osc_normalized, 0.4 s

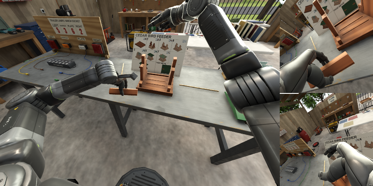R 696 124 381, 1 90 -43, 100 -2 0, 54, tips 15 12 125, 24 81 125, 6 81 125, -10 40 66, -22 39 59. L 497 241 82, 0 0 -100, -98 -18 0, 39, tips 15 -20 124, 24 -74 125, 6 -74 125, -10 -43 56, -22 -42 51. Base. Head 16 40. Camera 125 25 481, 67 21 -71, 27 -96 -3

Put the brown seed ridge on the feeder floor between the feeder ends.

[-0.001, -0.002, 0.000, 0.000, 0.000, 0.000, -0.12, 0.000, 0.000, 0.000, 0.000, 0.000, 0.000, 0.000, 0.000, 0.000, 0.000, 0.000, 0.000, 0.000, 0.000, 0.000, 0.109, -0.500, 0.046, -0.001, 0.006, -0.116, 0.49, 0.007, -0.003, 0.003, 0.000, 0.000, 0.000, 0.000, 0.000, 0.000, 0.000, 0.000, 0.000, 0.000, 0.000, 0.000, 0.000, 0.000, 0.000, 0.000, 0.000]
